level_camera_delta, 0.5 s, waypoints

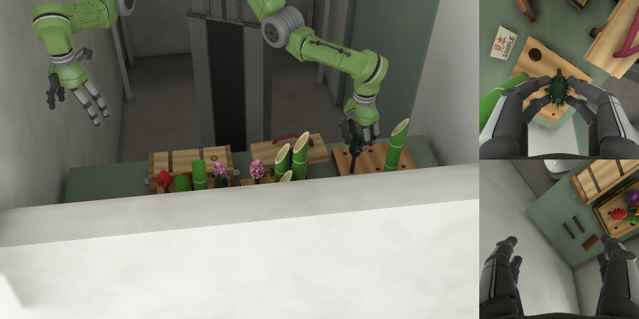R -443 883 1093, 0 100 0, 88 0 -48, 126, tips 18 -74 147, 18 74 147, -18 74 147, -18 -74 147. L 303 1064 1143, 0 100 0, -62 0 79, 23, tips 19 19 146, 18 -21 146, -18 -21 147, -18 19 146. Base. Camera 1188, -2 70 71, 100 3 0

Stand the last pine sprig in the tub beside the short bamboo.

L501488500500500500484t500492497i500513495m500514494r500487495 B500500500
